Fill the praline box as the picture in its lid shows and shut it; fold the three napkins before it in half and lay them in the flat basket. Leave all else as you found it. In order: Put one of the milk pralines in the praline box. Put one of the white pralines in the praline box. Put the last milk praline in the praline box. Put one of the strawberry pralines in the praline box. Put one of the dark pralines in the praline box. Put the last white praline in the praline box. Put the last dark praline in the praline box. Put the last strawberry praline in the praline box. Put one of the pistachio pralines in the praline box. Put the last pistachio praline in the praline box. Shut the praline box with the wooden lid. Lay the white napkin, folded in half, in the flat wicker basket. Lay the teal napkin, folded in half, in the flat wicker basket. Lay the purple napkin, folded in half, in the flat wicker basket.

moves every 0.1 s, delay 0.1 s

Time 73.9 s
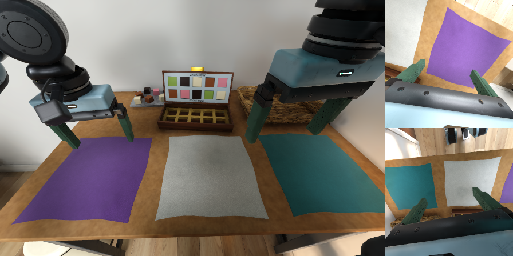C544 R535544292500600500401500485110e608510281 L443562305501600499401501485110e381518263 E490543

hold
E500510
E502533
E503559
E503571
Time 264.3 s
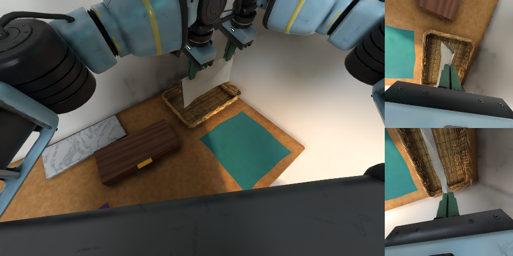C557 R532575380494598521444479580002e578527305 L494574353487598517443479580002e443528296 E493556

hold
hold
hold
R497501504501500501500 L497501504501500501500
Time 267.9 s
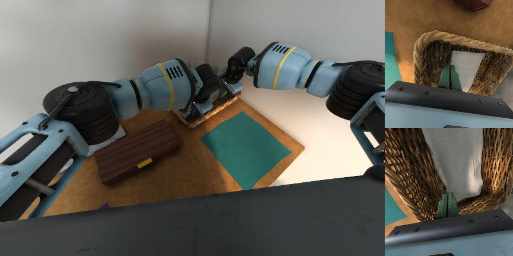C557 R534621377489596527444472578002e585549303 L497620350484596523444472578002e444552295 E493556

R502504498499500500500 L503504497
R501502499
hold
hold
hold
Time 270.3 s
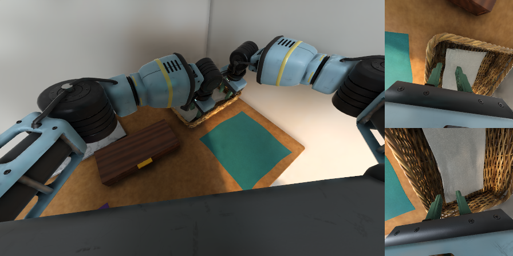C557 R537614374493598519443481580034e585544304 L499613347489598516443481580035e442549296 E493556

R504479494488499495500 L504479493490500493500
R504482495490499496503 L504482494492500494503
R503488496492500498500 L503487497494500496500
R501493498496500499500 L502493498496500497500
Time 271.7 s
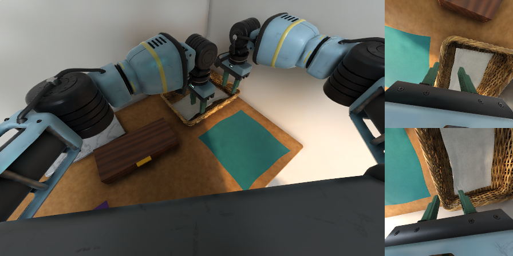C557 R539604371500600500442500581046e579540305 L501604344501600499442501581046e442547295 E493556

R501498497 B450477496
B450477496
B455480496
B464484497
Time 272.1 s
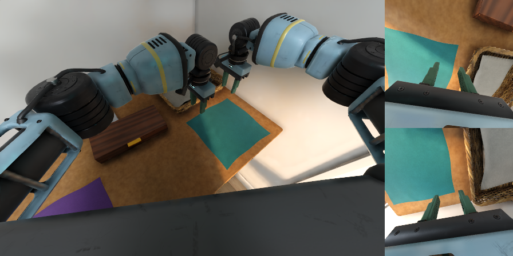C557 R538604372500600500442500581046e579540304 L501603345500600500442500581046e443547294 E493556

B476489498
B490495500
hold
hold
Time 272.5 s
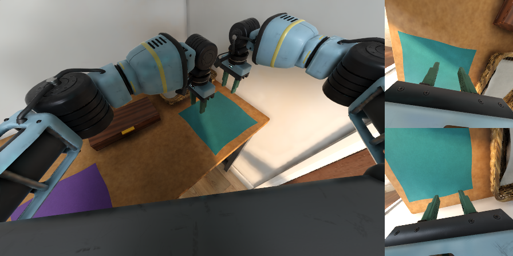C557 R538604372500600501442499581046e578540307 L501603345500600500442500581046e441547297 E493556

hold
hold
hold
hold
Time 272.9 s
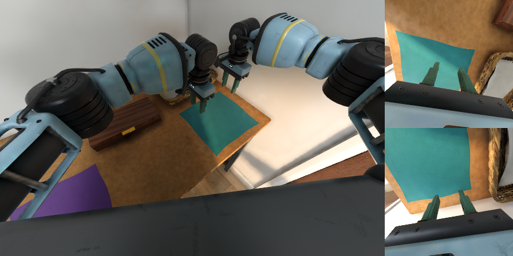C557 R539604372500600500442500581046e578540306 L501603345501600500442500581046e442547296 E493556

hold
R502502498 L501502498
R504505496 L503505496
R507510493 L505510493
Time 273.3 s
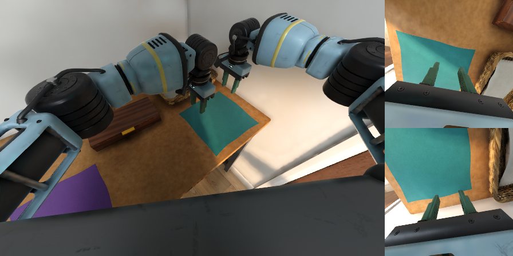C557 R539605371500600500442500581046e580541306 L501604344501600500442500581046e442548296 E493556

R509514490 L506514491500499500500
R511517488500499500500 L507516489
R512517487 L508517488
R512516487 L508516488
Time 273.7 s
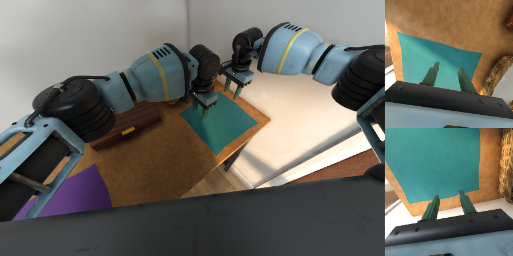C557 R543611366500600500441500581046e587543303 L504611339500600500441500581046e442552295 E493556

R511515488 L507516489500499500500
R508511492 L505511492
R505507495 L504507495
R502504498
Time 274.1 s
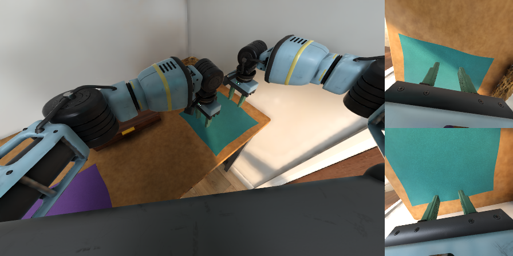C557 R547617362500600500441500581046e592545301 L507616335500600500441500580046e442555295 E493556

hold
hold
hold
R500502500 L500502500
R500504500 L500504500
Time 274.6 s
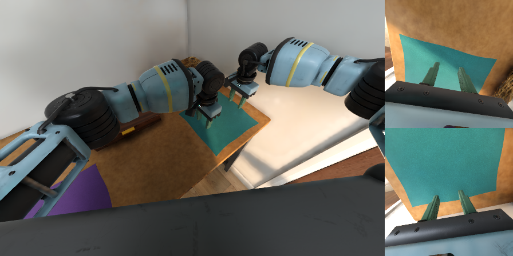C557 R548618361500600500441500581046e592546301 L507617335501600500441500580046e442556295 E493556

R499508500 L500508500
R499512500 L500511500
R500514500 L500513500
R500513500 L499513500
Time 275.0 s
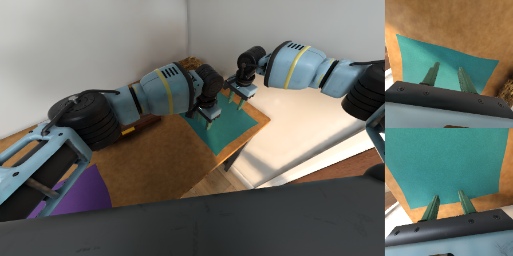C557 R547622361500600500441500581046e591548301 L507621335501600500441500580046e443558294 E493556

R499509500 L499510501
R499505500 L500506501
R500503500
hold
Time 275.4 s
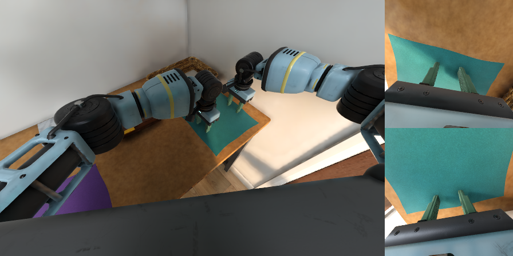C557 R547625361500600500441500581046e591550301 L507624335501600500441501580046e443559294 E493556

hold
hold
L499501500
R500502500 L499502500
R500503500 L500503500
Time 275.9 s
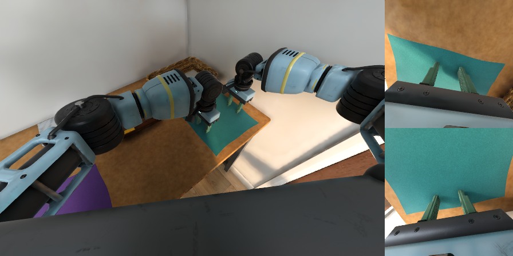C557 R547626361500600500441500581046e591550301 L507625335501600500441500580046e443560294 E493556

R500503500 L500504500
R500503500 L500504500
R500504500 L500503500
L500504500
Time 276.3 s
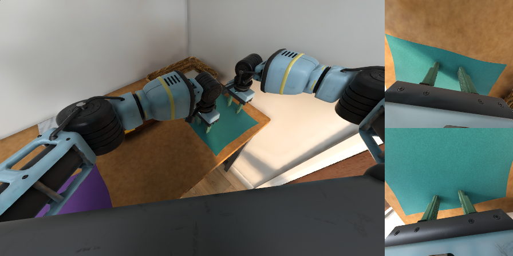C557 R547626361500600500441500581046e590550302 L507626335501600500441500580046e444560294 E493556

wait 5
L500503500
R500504500499499500500
hold
hold
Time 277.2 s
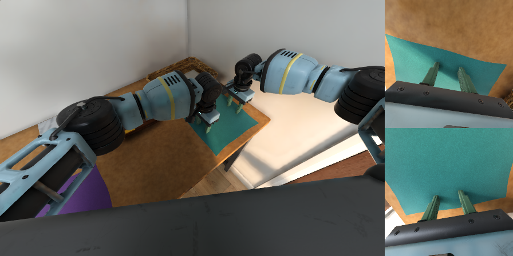C557 R547626361501600499441501580046e590550302 L507626335501600500441500580046e444560294 E493556

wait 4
L500504500
hold
R500503500500500500496 L500503500500500500496
R500504500
hold
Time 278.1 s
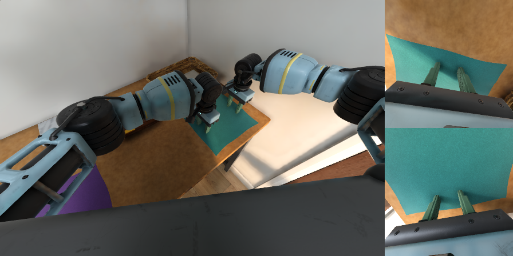C557 R547626361501600500441501581043e590550302 L507626335501600500441500581042e444560294 E493556

hold
R500504500499500500495 L500504500500500501496
hold
L499504501500500500497
L499504501500500500490
